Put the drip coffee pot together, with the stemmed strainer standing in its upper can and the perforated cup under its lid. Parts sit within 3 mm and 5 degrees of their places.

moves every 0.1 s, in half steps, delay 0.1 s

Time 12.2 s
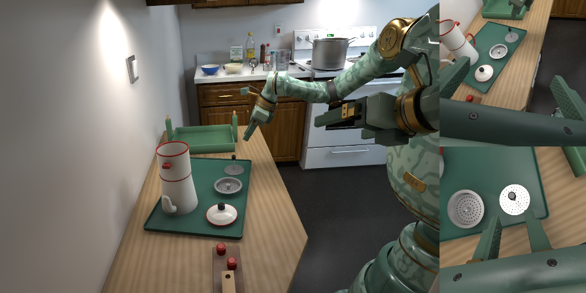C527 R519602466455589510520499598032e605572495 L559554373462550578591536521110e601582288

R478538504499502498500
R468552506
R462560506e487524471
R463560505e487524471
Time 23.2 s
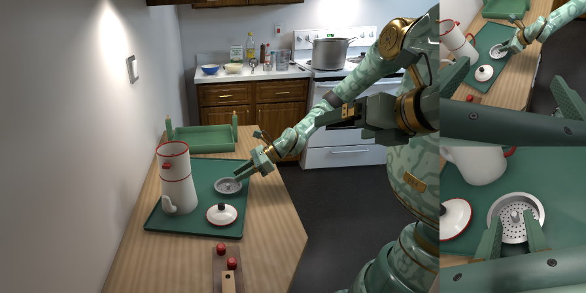C527 R505627438416554496494499600029e603580486 L559554372462550578591536521110e601582288

R478530498
R487524499
R494512500
hold
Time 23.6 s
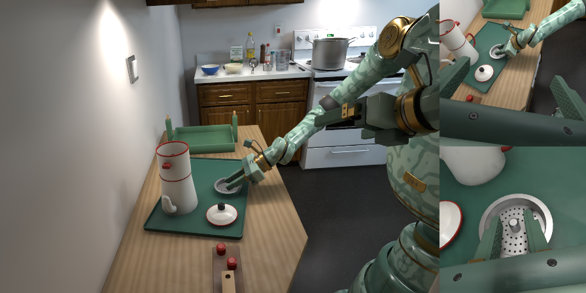C527 R500633438416554496494499600029e601582482 L559554372462550578591536521110e601582288

hold
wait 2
R500500500500502500471
hold
R500498500500500500500
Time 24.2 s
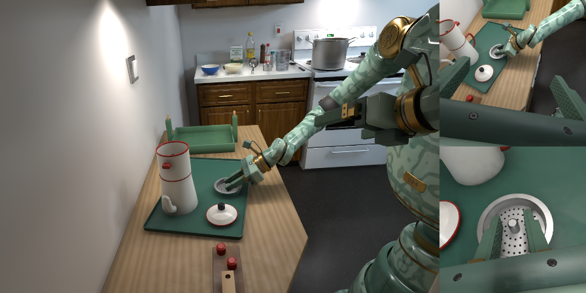C527 R500633438416554496494499600029e601582482 L559554373462550578591536521110e601582288

hold
R500492500
R502482499
R501460502
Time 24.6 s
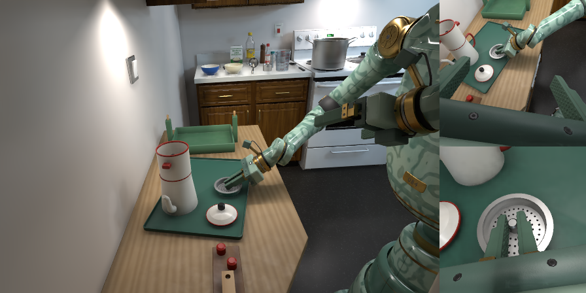C527 R500632438416554496494499600012e600581483 L559554373462550578591536521110e601582288

R500434500
R500414500
R502402499
R502396499e488470524
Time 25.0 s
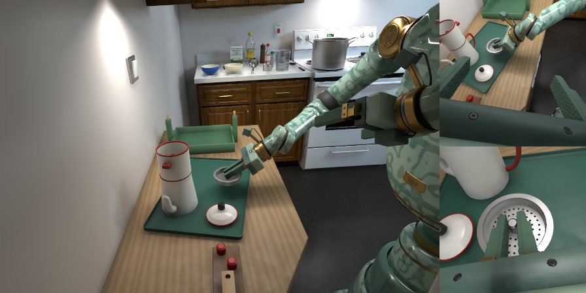C527 R500617438416554496495499600012e598575489 L559554373462550578591536521110e601582288

R500394500e484472521
R497394499e478470517
R495396498e473470512
R480402492e461478498
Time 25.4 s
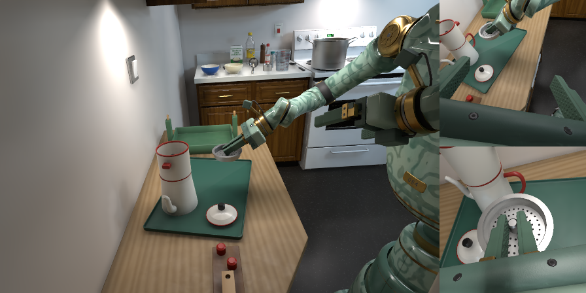C527 R500594438416554496495499600012e594569493 L559554373462550578591536521110e601582288

R457414482
R434434471
R418458464
R415480461501500502500
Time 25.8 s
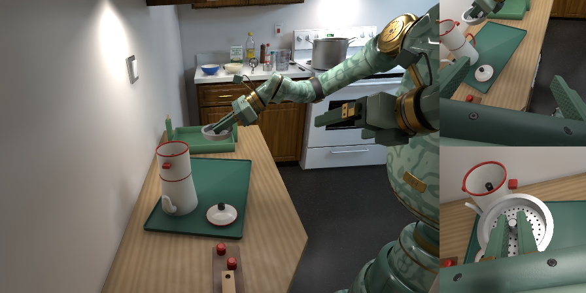C527 R488577433416555496495499600012e580567484 L559554373462550578591536521110e601582288

R420502463
R438512470
R459512481
R479508491
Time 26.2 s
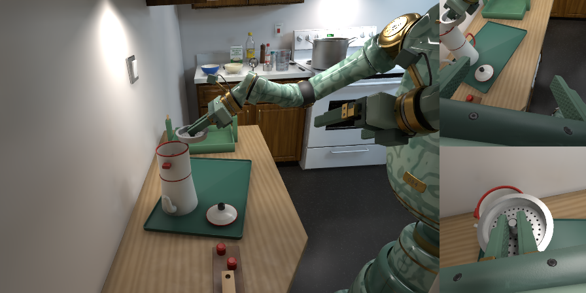C527 R473578426416555496495498600012e571567474 L558554372462550578591536521110e601582288

hold
hold
R502500499
hold
R490500495
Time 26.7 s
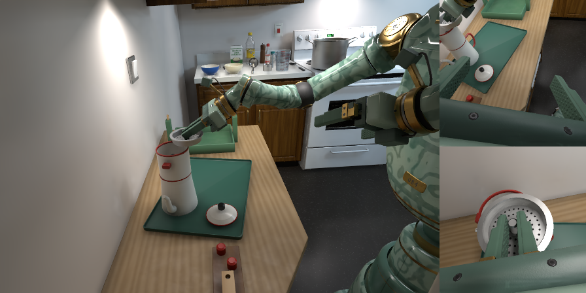C527 R471578425416554496495498600012e570567473 L559554372462550578591536521110e601582288

R474500488
R464500483
R461502482
R467502487
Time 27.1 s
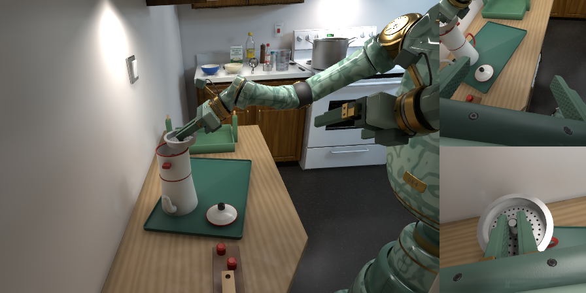C527 R466579423416554496495499600012e567566469 L559554373462550578591536521110e601582288

R479506491
R489512493
R497516497
R500518500
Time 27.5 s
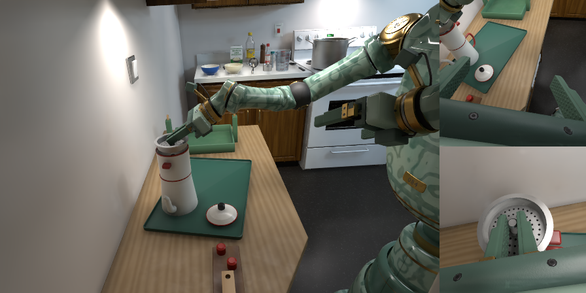C527 R460581421416554496495498600012e564565464 L559554373462550578591536521110e601582288

R501520502
R500518500
R500516500
R500510500e504508494
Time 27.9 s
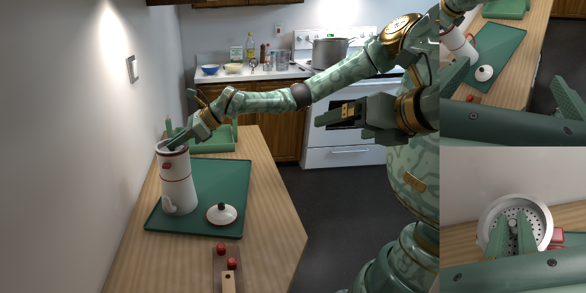C527 R460585421416554496495498600012e565566464 L559554373462550578591536521110e601582288

R502504499
R502502499
hold
hold
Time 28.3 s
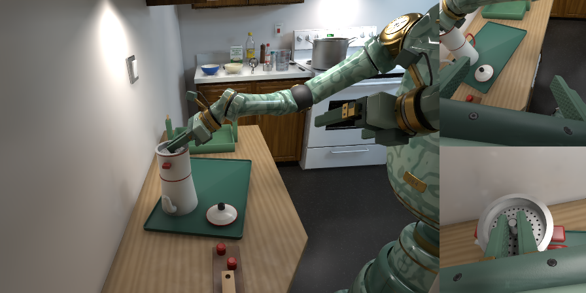C527 R460586421416554496495499600012e565567463 L559554372462550578591536521110e601582288

R500502500500500500516
hold
hold
hold
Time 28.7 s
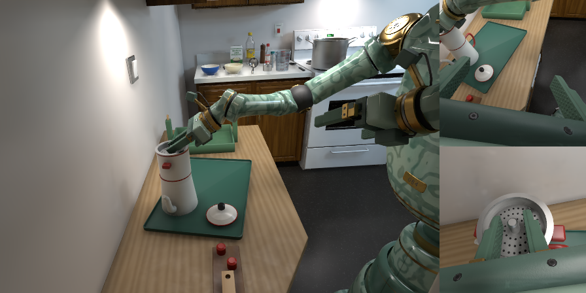C527 R460587421416554496495499600028e565567463 L559554372462550578591536521110e601582288

R504490500
R511480500
R525470499500498500500
R545462496
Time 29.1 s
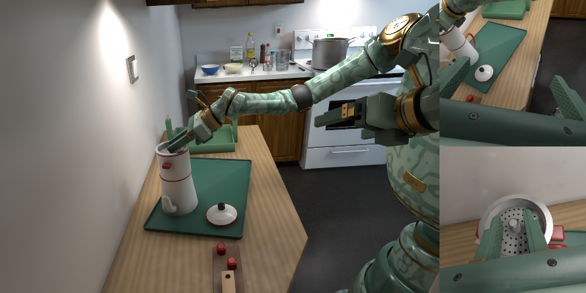C527 R462584421416554496494498600028e566567465 L559554372462550578591536521110e601582288

R567472492500496500511
R590496484500496500500
R599522480499494498500
R595544480499494498500
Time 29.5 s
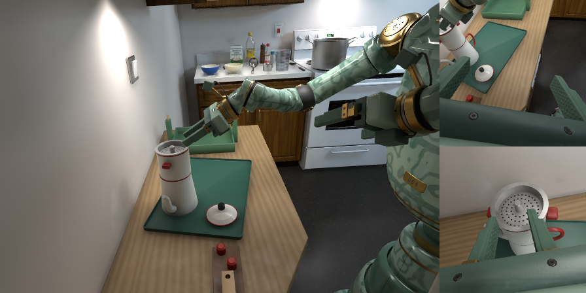C527 R475580418416554494492499600039e571569471 L559554373462550578591536521110e601582288

R590560479500494500500
R589568480500494500500e562538518
R587570481499494498500e563534515
R585568481499494498500e561528514
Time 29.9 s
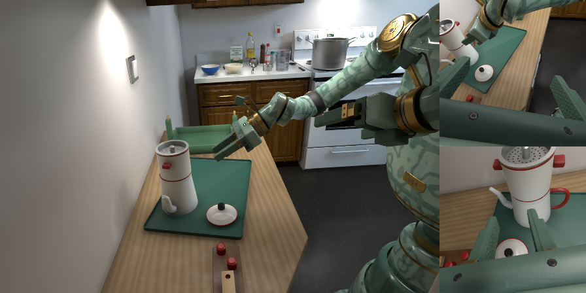C527 R498594413417554489487499599039e587579477 L559554372462550578591536521110e601582288

R581564483500494500500
R575562483500494500500
R562550488
R541532491500498500500
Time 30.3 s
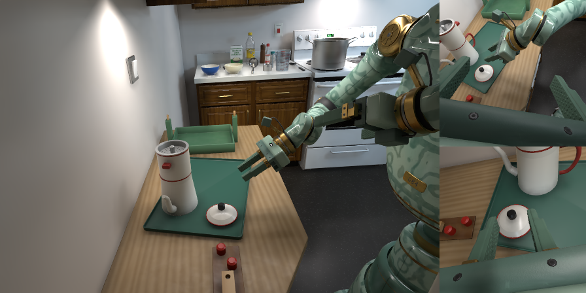C527 R515608410417554486482499598039e599583479 L559554373462550578591536521110e601582288

R523518494
hold
hold
hold
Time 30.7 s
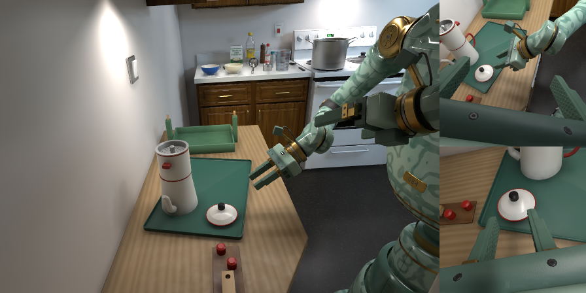C527 R519611409417554485482499598039e601584479 L559554372462550578591536521110e601582288

hold
R491506499
R477514496
R454526491
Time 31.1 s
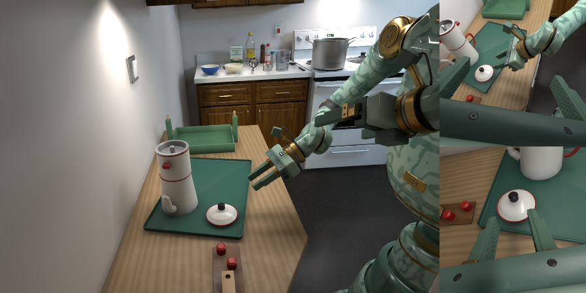C527 R517613408417554485482499598039e599584478 L559554373462550578591536521110e601582288

R438534489502498499500
R431540487
R429542488
R443536489
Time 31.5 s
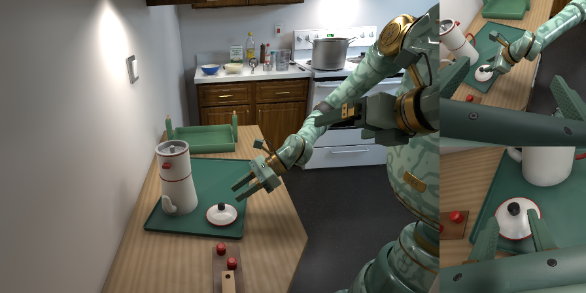C527 R502621406418555485481498598039e591584471 L559554372462550578591536521110e601582288

R459528492
R470520494
R479516495
R489508498
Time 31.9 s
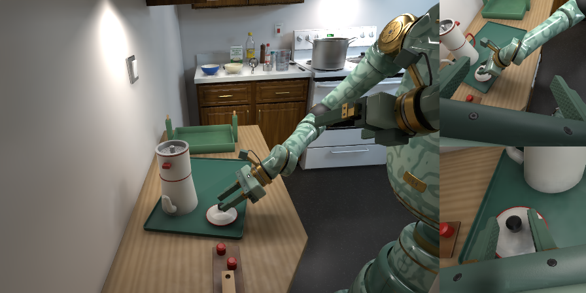C527 R494627404418555485481498598039e586584466 L559554372462550578591536521110e601582288

hold
hold
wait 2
R500500500500500500460
hold
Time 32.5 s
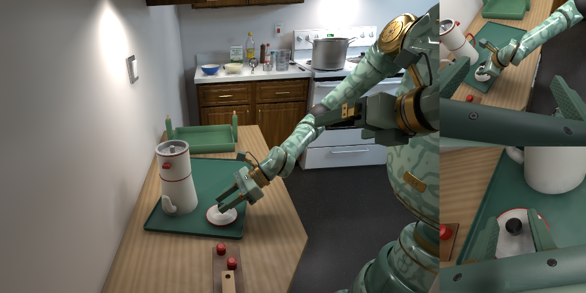C527 R494627404418555485481498598039e586584466 L559554372462550578591536521110e601582288

hold
hold
R502492499
R504482499
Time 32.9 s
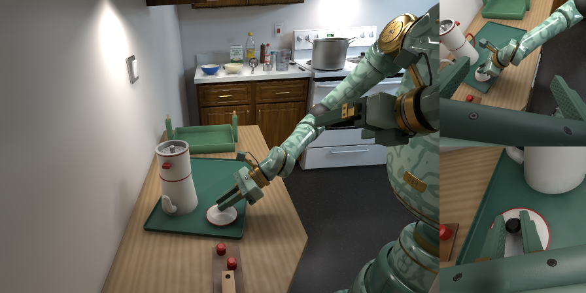C527 R494627404418555485481498598020e586584466 L559554372462550578591536521110e601582288

R506460498
R509434497
R511414496
R513402495
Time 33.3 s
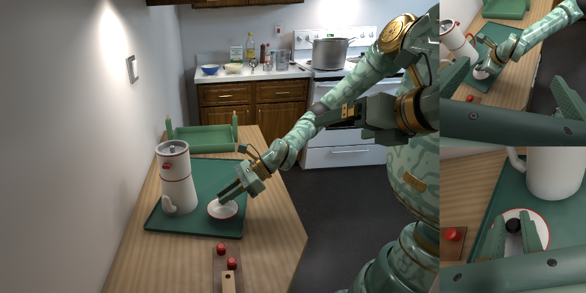C527 R495616404418555485481498598020e585582469 L559554373462550578591536521110e601582288

R515396494
R513394495e484490497
R509394497
R503396497
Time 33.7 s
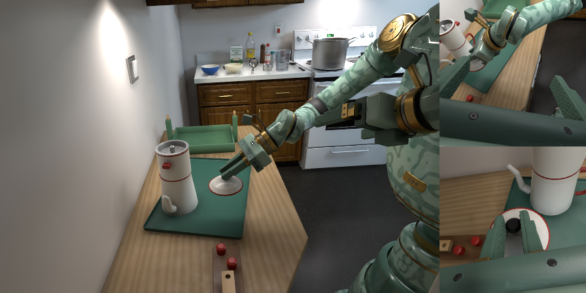C527 R498594402418555485481498598020e581579469 L559554373462550578591536521110e601582288

R485402506
R458412520
R436432530
R420450538
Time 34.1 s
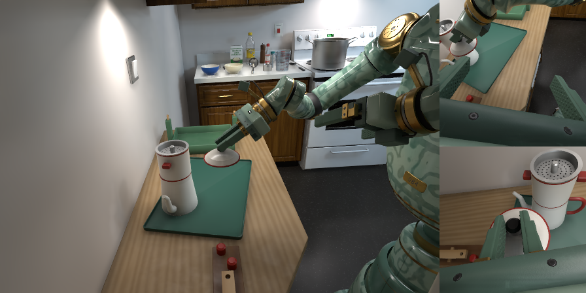C527 R492573405418555485481498598020e572572469 L559554372462550578591536521110e601582288

R417472541
R421490540e479476501
R439504531
R462512518
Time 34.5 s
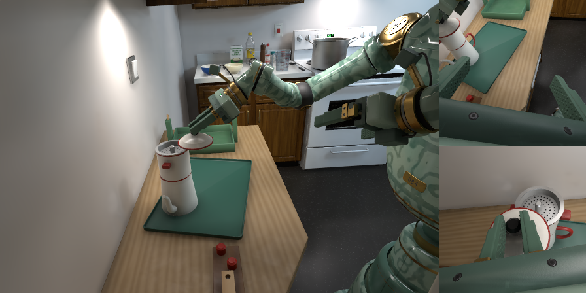C527 R475569413418555485481499598020e567565469 L559554373462550578591536521110e601582288

R480510510
hold
hold
R502502499
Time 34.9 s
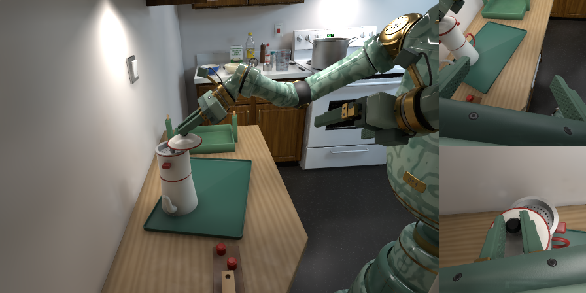C527 R471570415418555485481499598020e566565469 L559554373462550578591536521110e601582288

hold
R493500505
R475498513
R464500518
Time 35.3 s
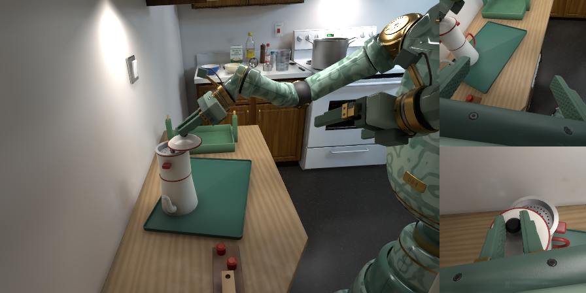C527 R469571416418555485481498598020e566564469 L559554372462550578591536521110e601582288

R462502518
R468506516
R478508510
R488512507
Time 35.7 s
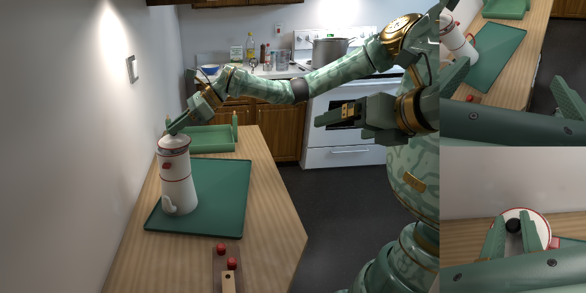C527 R461572420418555485481499598020e563562468 L559554373462550578591536521110e601582288

R497514503
R500516500
R502516499
R502512499
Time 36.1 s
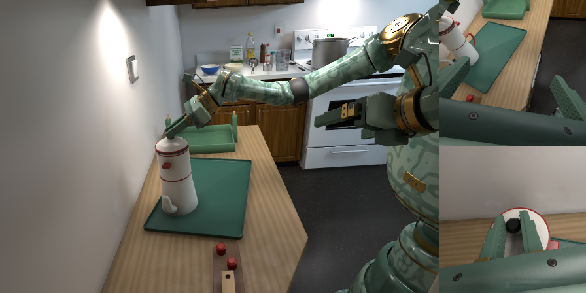C527 R460576420418555485481499598020e564563467 L559554373462550578591536521110e601582288

hold
hold
hold
R500506500502500499520
hold
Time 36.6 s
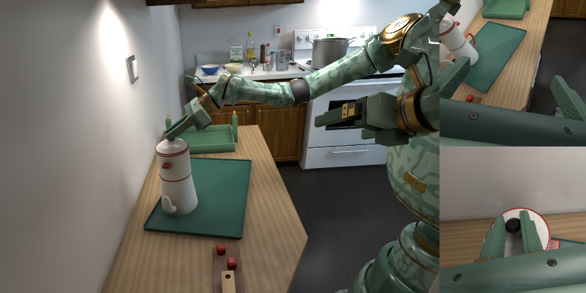C527 R460576420417554485481499598020e564563467 L559554373462550578591536521110e601582288

R500502500
hold
R507494502
R512490504
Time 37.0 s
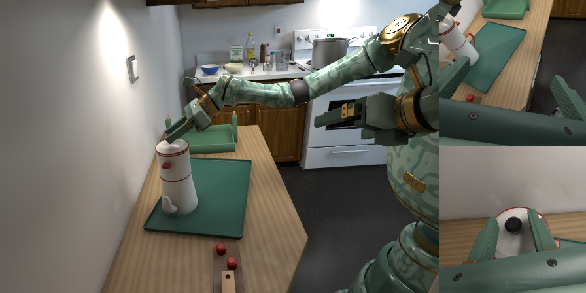C527 R460577420418555485481498598040e564563468 L559554372462550578591536521110e601582288

R525482505
R541470506
R557462511
R571456514e527502539
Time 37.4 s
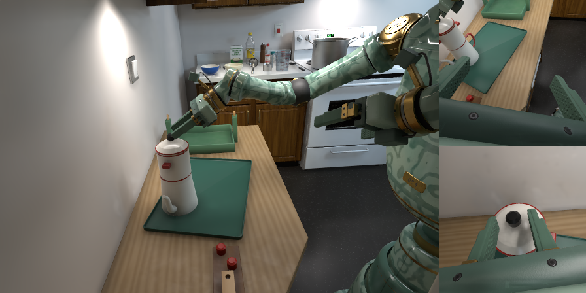C527 R467572422418555485481498598040e568563474 L559554372462550578591536521110e601582288

R571458514
R562462511
R548472508
R532482505
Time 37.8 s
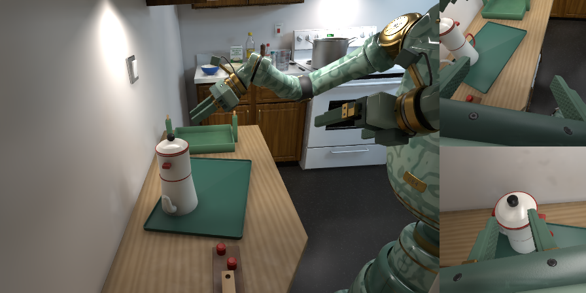C527 R481563424417554485481498598040e573562481 L559554373462550578591536521110e601582288

R518490504
hold
hold
hold
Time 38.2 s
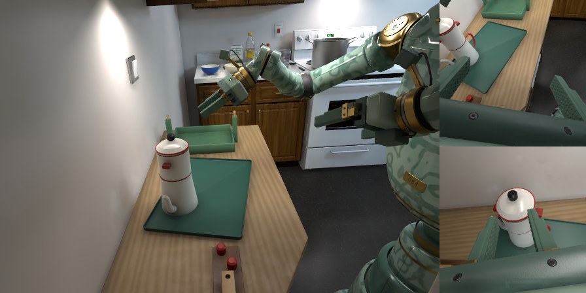C527 R485561425418555485481498598040e573562482 L559554373462550578591536521110e601582288

hold
hold
hold
hold
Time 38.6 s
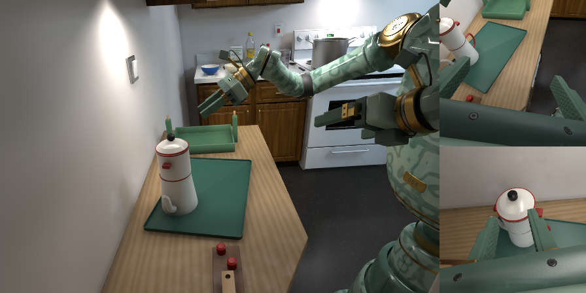C527 R485562425418555485481498598040e573562482 L559554373462550578591536521110e601582288

hold
hold
hold
hold
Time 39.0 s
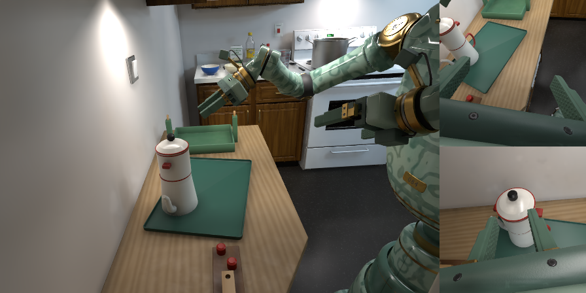C527 R485562425418555485481498598040e573562482 L559554372462550578591536521110e601582288

done
